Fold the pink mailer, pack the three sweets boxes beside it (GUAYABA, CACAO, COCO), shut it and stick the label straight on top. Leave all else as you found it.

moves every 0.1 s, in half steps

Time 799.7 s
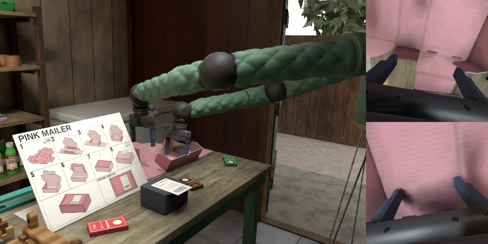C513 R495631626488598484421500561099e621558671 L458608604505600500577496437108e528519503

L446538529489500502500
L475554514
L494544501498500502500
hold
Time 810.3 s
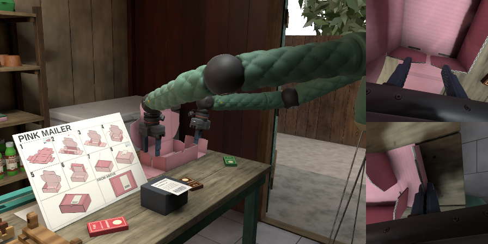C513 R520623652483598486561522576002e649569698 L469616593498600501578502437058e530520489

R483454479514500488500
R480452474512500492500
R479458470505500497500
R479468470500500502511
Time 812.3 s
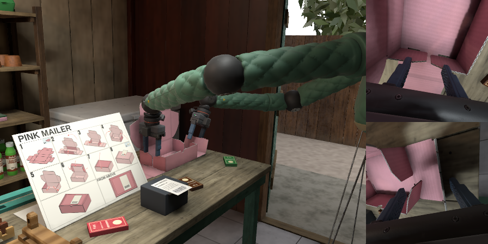C513 R517618648468589468555545571094e656575700 L470616593499600501577502437058e530521489

R490518488469498527500
R490518490469498525500
R492518490473498524490
R486516485483500515500
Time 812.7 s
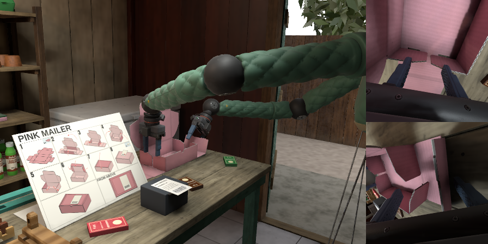C513 R515621646454574450543567560098e664585697 L470616593499600501577502437058e530521489

R481512478492500509500
R480492476494498509500
R486468477491498515500e499516484
R486454475486498524500
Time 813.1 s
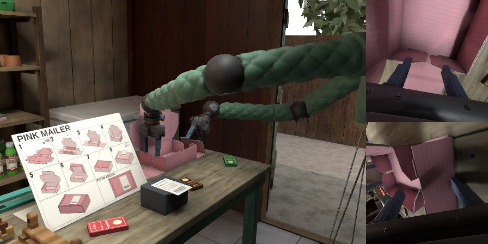C513 R513619644450568447539573557088e664588694 L470616593499600501577502437059e530521489

R488454476482496531500
R486456477480496535500
R484462477482496533500
R489478484488498522500
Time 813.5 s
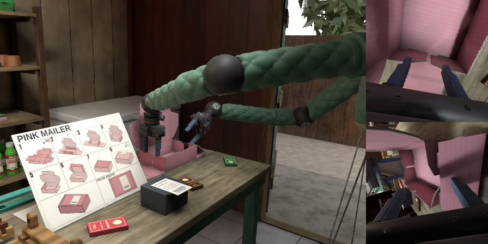C513 R510610639439550438520585548088e667594690 L470616593499600501577502437059e530521489

hold
hold
R500500498500500502500
R500500498502500500481
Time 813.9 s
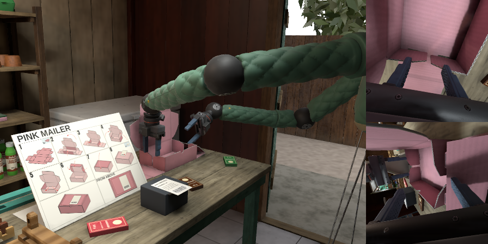C513 R509609638437546437517587547088e668596689 L470616593499600501577502437059e530521489

R505496507510500492500
R511492516520502481462
R516490523527504474500
R521494520527506474465
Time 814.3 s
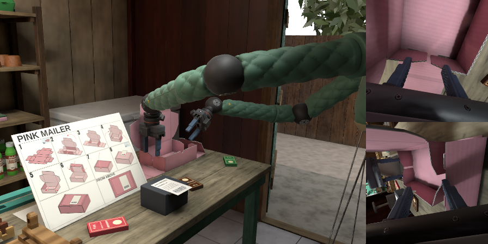C513 R511608641442560444527578556050e665589695 L470616593499600501577502437058e530521489

R522492514527506474500
R524496512529506475485
R523502510529506475500
R521512506529506475491
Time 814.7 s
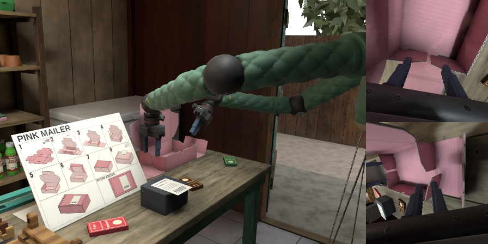C513 R515607644452579461542559569017e661579701 L470616593499600501577502437058e530521489

R519522497529506475500
R516534493529506475494
R515546486529506477500
R514554478526504478500
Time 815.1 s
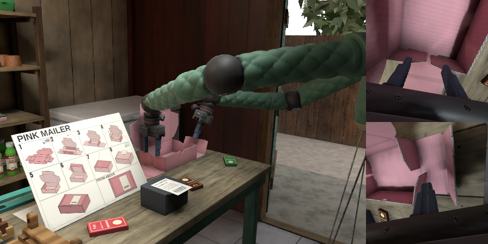C513 R518612643464591478553539575000e654573700 L470616593499600501577502437058e530521489

R509558471524504482500
R499556469517504487500
R473536467510502492500
R448514471
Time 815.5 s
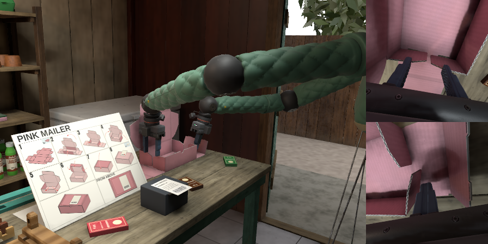C513 R517624636475597493558521578000e646573692 L470616593499600501577502437058e530521489

R442500459
R453500447
R474500443
R493500450
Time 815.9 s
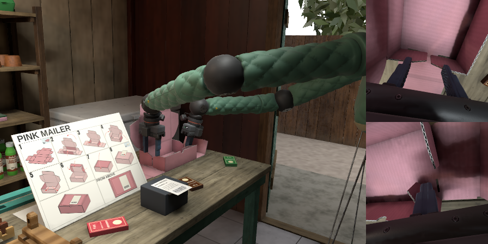C513 R508624627476597493558520579000e636571682 L469616593499600501577502437058e530521489

R504502456
R509502463
R508502475
R505498495
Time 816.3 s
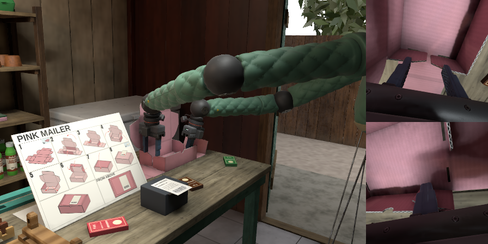C513 R508624619475597493559520578000e635572679 L469616593499600501577502436059e530521489

R498482520
R494462544500500500510
R502442559500500500506
R515434564498500500521
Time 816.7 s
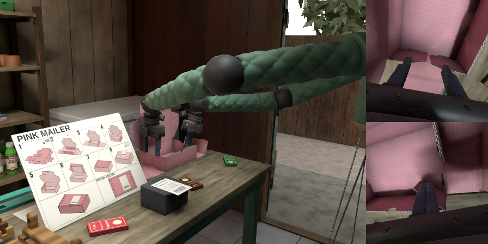C513 R508617626475597493559520578009e635568684 L469616593499600501577502436058e530521489

R533448569494498499500
R547468579491498496529
R556480585487500496500
R555484581487500496500e560510553
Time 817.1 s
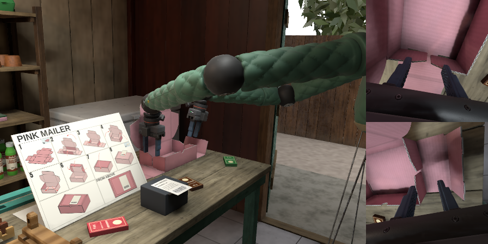C513 R516609642477596487558524577040e645566697 L469616593499600501577502436058e530521489

R536494551
R515500521
hold
hold
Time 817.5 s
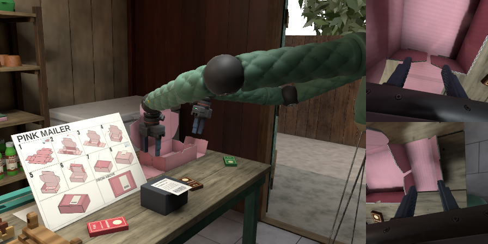C513 R521608649478596484559526577040e650567701 L469616593499600501577502436058e530521489

R515522517495502503496
R527546531491504506488
R518568524493504503500
R500570498500502500494
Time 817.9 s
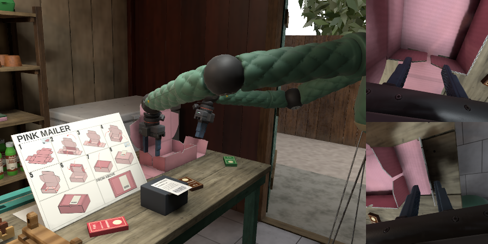C513 R524616653476595481560530574028e656572703 L469616593499600501577502436059e530521489

R489558482505500497500
R490544486507500495500
R494520491
R498506498502500498500
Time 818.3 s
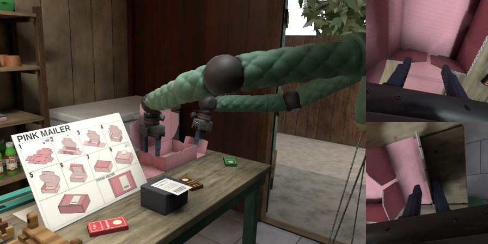C513 R522624650478596484560526575022e653574698 L469616593499600501577502436058e530521489

hold
R502500500500500500478
hold
hold
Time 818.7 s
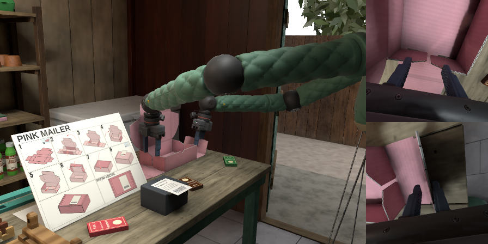C513 R522624650478596484560526575021e653574698 L469616593499600501577502436058e530521489

hold
hold
hold
R500498498502500500500
R495480493507500495500
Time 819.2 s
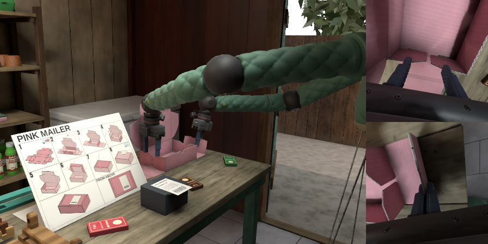C513 R522624650479596485561525575003e653574698 L469616593499600501577502437058e530521489

R490460488514500488500
R485450481519500485500
R480452476521500485500
R479462472521500483500
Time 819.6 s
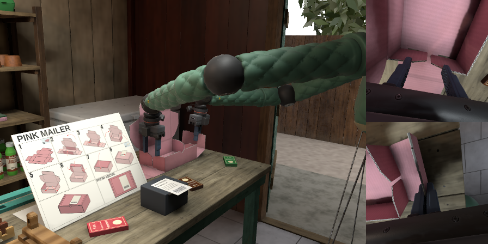C513 R520616648490599498563508578003e642565695 L469616593499600501577502437058e530521489

R477466470524500482500
R479474472521500483500
R482482476517500487511
R490492486509500494500
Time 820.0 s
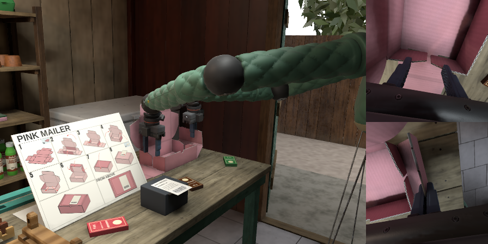C513 R516610643501599512563490577003e629556686 L470616593499600501577502437058e530521489

R495498493
hold
R502500502498500502516
R510510510488500510500
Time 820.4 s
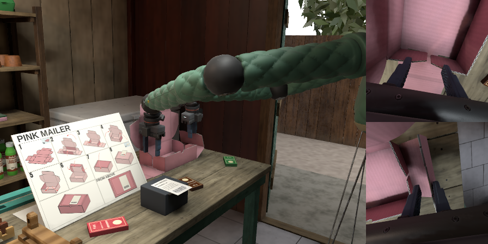C513 R515610642503599515562486577030e628555685 L469616593499600501577502437058e530521489

R517518519476500520514
R523524529469500525500
R520524524469500525514
R516526515470498523500
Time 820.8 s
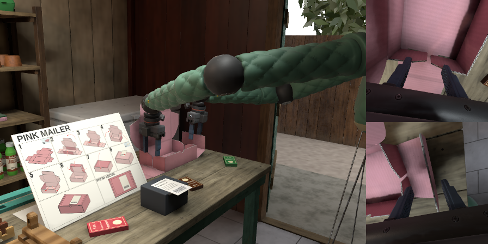C513 R518613646488599496562510577058e642564695 L469616593499600501577502437058e530521489

R510526510472496521500
R507518507481496515500
hold
R500502498498500502500
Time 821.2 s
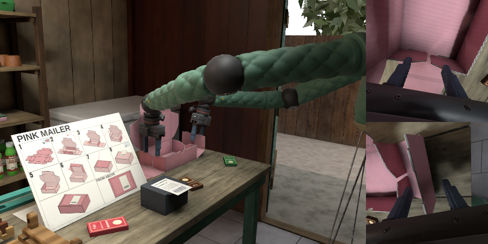C513 R520617648478596483559527576058e650571699 L470616593499600501577502437059e530521489

hold
R500502498498500502511
R498502498490498508500
R496506497481498515521
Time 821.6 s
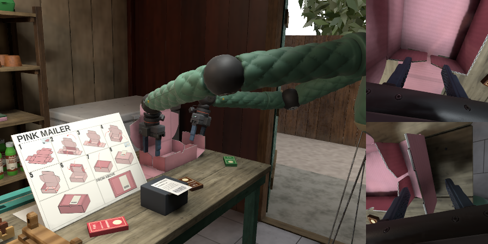C513 R519617647476595480558531575069e652572699 L469616593499600501577502437059e530521489

R494508497476498518500
R494508497474498520518
R489510494474498522500
R485516493471498523500e534552480
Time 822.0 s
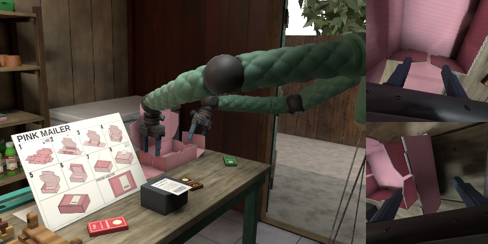C513 R518618646464586463551551569098e659579699 L469616593499600501577502437059e530521489

R483518493469498525500
R485520495471498523490
R479516490481500515500
R476510484492500509500
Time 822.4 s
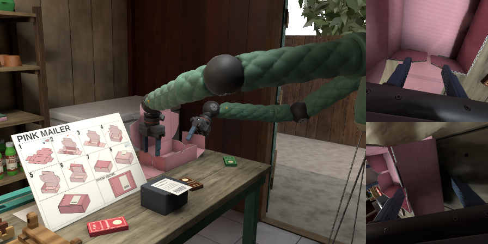C513 R514622645453571448542570558088e664588694 L469616593499600501577502437059e530521489

R481488480497500508500
R490470486494500511500
R494454487488498520500
R493454484485496528500
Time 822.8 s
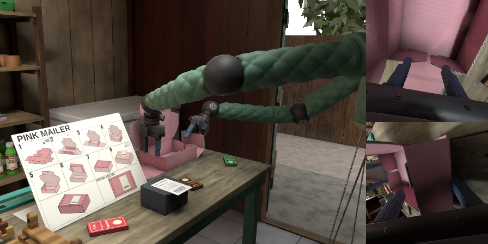C513 R511617642448564444535576555088e664590692 L469616593499600501577502437058e530521489

R487456479484496532500
R482464476486496532500
R479476472489496530500
R477488470489496528500
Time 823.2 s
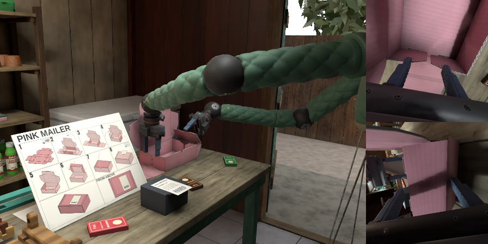C513 R507609637437546437516586548088e666596687 L469616593499600501577502437059e530521489

R485498481
R493502493
R500500498500500502500
R502502498500500502470
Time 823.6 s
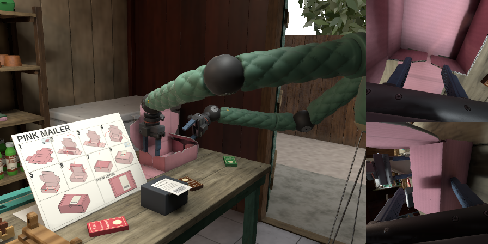C513 R505609635435540435509589546088e666598683 L469616593499600501577502437058e530521489

hold
hold
hold
R500502498502500498497
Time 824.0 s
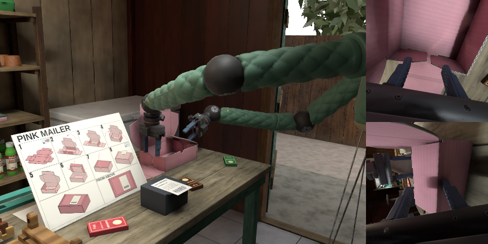C513 R505609635435540435509589546058e666598683 L469616593499600501577502437059e530521489

R496506499513502494500
R490510500524506488500
R488512500529510485500
R490512500531510483496
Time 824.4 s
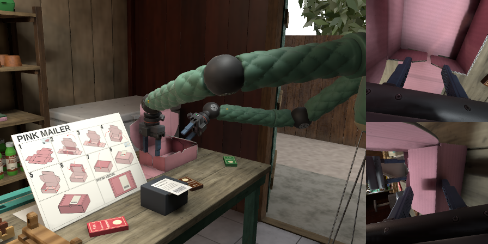C513 R504610635436553444517580557055e662593687 L469616593499600501577502437059e530521489

R491512503533510484500
R491510503533512486497
R492512501533512486500
R494514501533512486500
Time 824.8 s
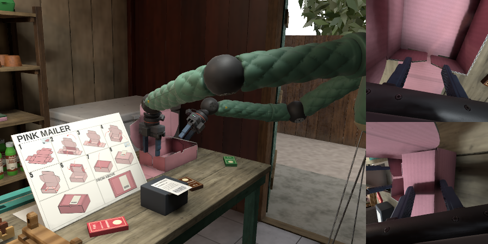C513 R502612635438568461528565570049e656586689 L469616593499600501577502437058e530521489

R493514503535512486500
R493512505535514488496
R493512505534514490500
R493512505532514489496
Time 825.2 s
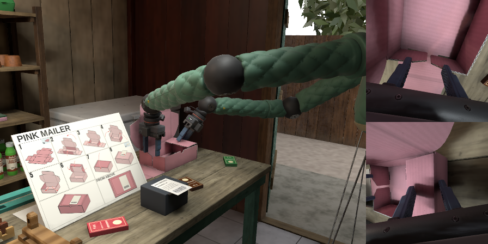C513 R500615636443581488541541581045e648580688 L469616593499600501577502437058e530521489

R495514507532516489500
R493512507532518489495
R493514507532518489500
R493516507532516489490e452466473
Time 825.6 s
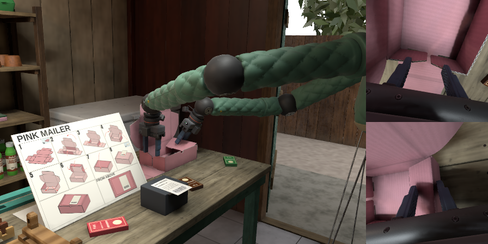C513 R499617637449585514554518582037e640576683 L469616593499600501577502437059e530521489

R496518509530516493490e456454486
R497522506525514496492e459452491
R501526508515510497500e472466495
R503530505507504497490e482478497
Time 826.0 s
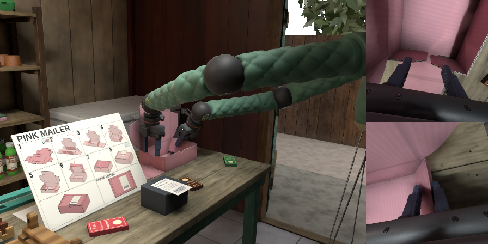C513 R498620639455583534562501578023e632567681 L469616593499600501577502437059e530521489

R507530507e493490503
R507536507498500498490e497492504
R507536507498500498491e495492503
R505532505498500498493e495492503
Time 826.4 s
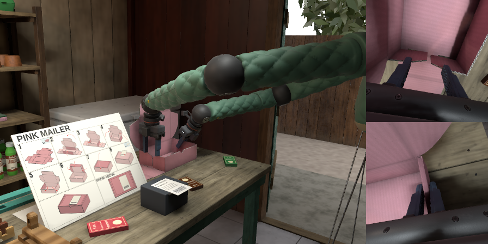C513 R499623640456582536563500578011e631563683 L469616593499600501577502437059e530521489

R504526503498500498489e496498499
hold
hold
hold
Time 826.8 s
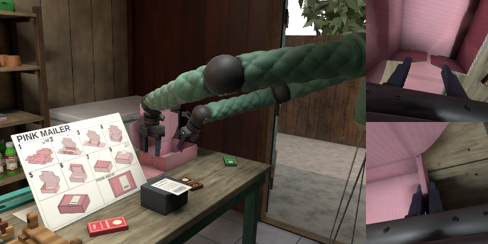C513 R499623640456582535562500578008e631562684 L469616593499600501577502437059e530521489

hold
hold
hold
hold
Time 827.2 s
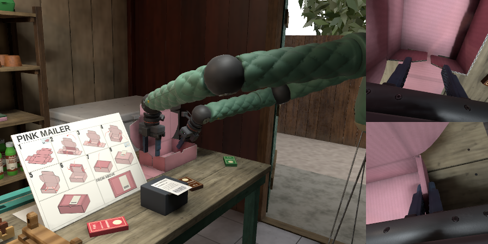C513 R499623640456582536562500578008e631562684 L469616593499600501577502437058e530521489

hold
R502528500498500498506
R502534500 L507532493496500497503
R502540500 L505522493
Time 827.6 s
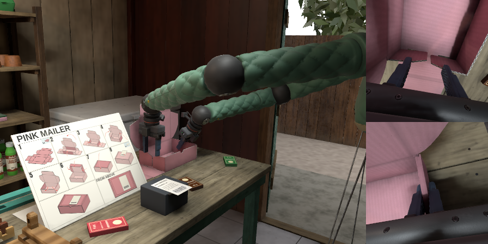C513 R499624640456582535562500578009e631562684 L469616593499600501577502437058e530521489

R502538502498502500506 L504510491
R502536502 L502498488498498498500e500494500
R502538502 L502488490
R502540502e498508489 L501488496
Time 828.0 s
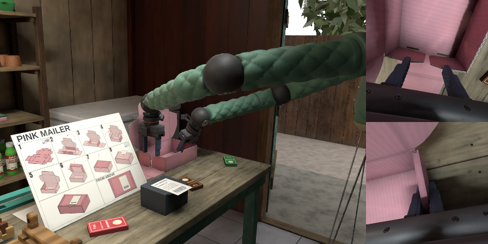C513 R499627640458584534563500578010e631563683 L469615592499600500578501437062e530519488

R502542502e495502493 L502494500
R501544504e495500493
R501548504e495502491
R501548504
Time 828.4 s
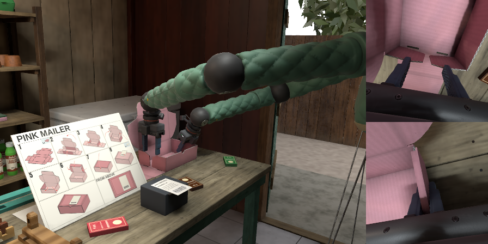C513 R500628640460586532563500578010e629559683 L469614591500600500578500437061e530519488

R499548506
R499548506
hold
hold
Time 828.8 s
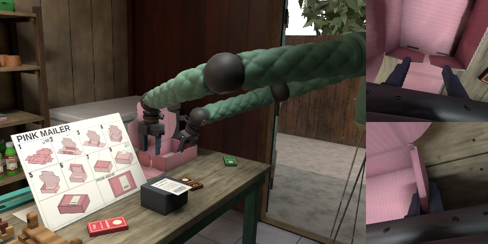C513 R500629640461587531562500578010e629559683 L469614591500600500578500437061e530519488

hold
hold
hold
R497536508510500512490 L507490497500486500500
